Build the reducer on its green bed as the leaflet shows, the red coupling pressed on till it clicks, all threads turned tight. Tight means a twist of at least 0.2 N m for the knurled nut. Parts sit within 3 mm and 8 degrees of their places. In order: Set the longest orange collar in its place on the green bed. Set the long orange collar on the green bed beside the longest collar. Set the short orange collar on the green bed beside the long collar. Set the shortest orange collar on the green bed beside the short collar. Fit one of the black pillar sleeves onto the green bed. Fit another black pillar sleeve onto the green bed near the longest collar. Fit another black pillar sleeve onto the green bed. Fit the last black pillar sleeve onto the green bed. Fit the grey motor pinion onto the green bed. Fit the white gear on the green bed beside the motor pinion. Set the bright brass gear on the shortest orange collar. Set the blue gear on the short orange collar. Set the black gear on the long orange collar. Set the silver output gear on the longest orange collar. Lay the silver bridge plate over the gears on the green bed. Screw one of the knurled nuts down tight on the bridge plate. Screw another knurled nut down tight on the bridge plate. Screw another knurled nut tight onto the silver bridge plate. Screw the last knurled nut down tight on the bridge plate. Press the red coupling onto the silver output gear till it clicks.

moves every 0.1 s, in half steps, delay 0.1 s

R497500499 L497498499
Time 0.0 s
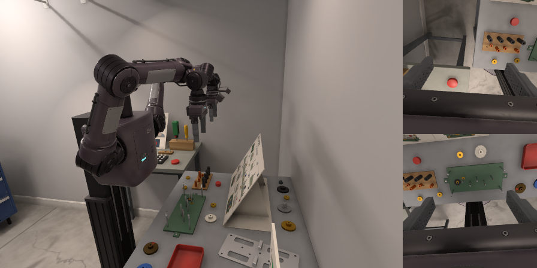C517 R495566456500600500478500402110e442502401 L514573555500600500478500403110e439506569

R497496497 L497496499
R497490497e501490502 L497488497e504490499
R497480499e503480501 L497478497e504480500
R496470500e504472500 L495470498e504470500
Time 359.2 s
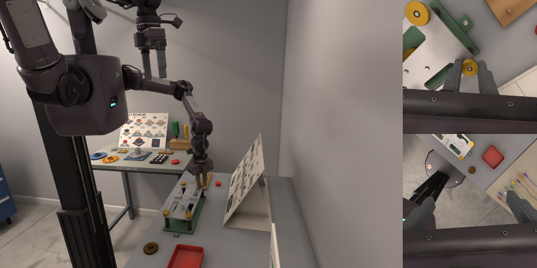C517 R465506420500600500554500416110e410443366 L493637479500600500586500552023e473528539

L499498503500520500500
L499498503500518500500
L499498503500512500500
hold
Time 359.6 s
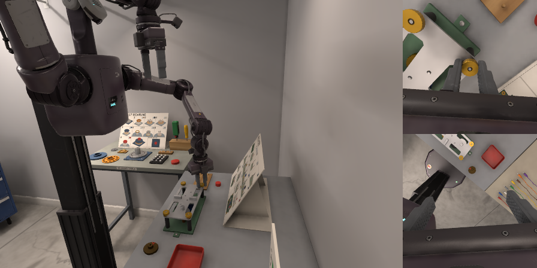C517 R465506420500600500554500416110e410443366 L493637479500600500591500542023e473527539

hold
L499498503500518500500
L499498503500532500500
L499498503500536500500
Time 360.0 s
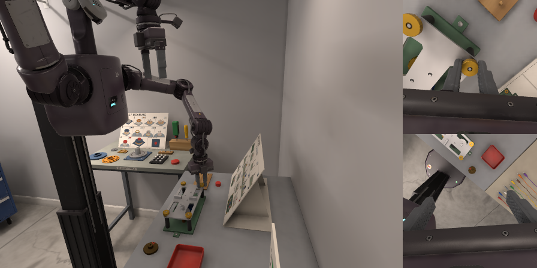C517 R465506420500600500554500416110e410443366 L493637479500600500594500534023e473527539

L499498503500536500500
L501498502500526500500
hold
hold
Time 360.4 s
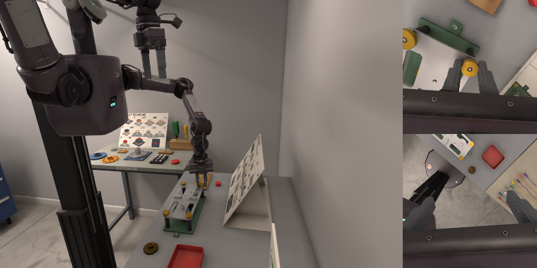C517 R465506420500600500554500416110e410443366 L493637479500600500599500516024e474525538

L500498500500504500510
hold
hold
hold
hold
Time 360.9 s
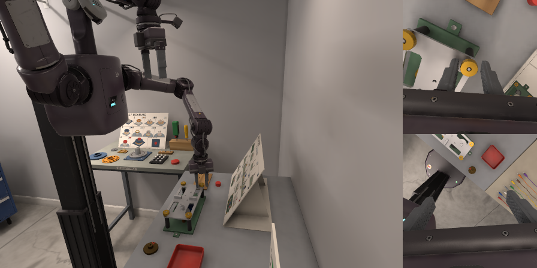C517 R465506420500600500554500416110e410443366 L494637480500600500599500515034e474525538

hold
hold
hold
hold
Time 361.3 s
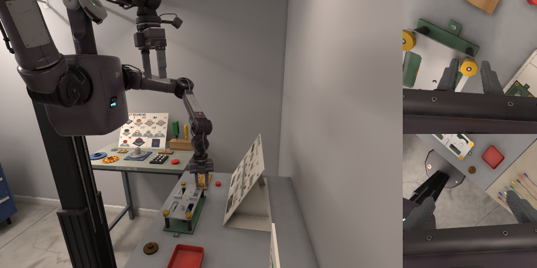C517 R465506420500600500554500416110e410443366 L494637479499600500599501514034e474525538

L496500501
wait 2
L497498499
hold
L498480501
L501446504499498498500
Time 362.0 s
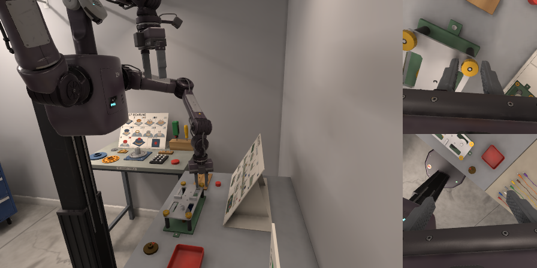C517 R465506420500600500554500416110e410443366 L493636479499600500599501514034e474525538

L516448524499490498509
L536484557502478499500
L550518577500470500500
L555536583500468500500
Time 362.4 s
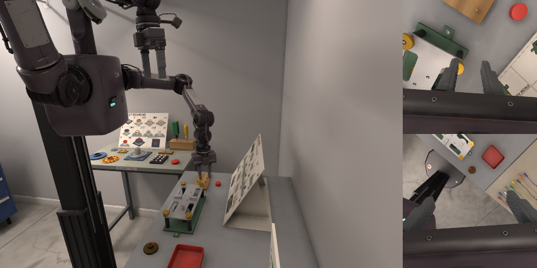C517 R464506420500600500554500416110e409443366 L498629485500600500597499522034e473521543

L557544583500466500500
L556544579500468500500
L543540564499474498500
L527538541501482497500
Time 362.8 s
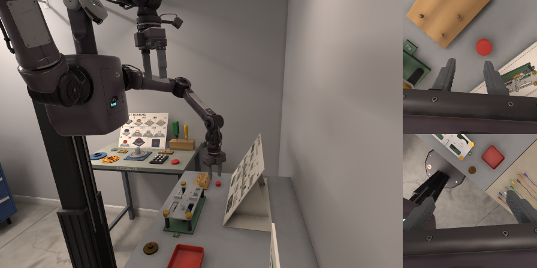C517 R465506420500600500554500416110e410443366 L511638503500600500589500546043e470525548

L513528521
L503510507
hold
L497498499500498500500
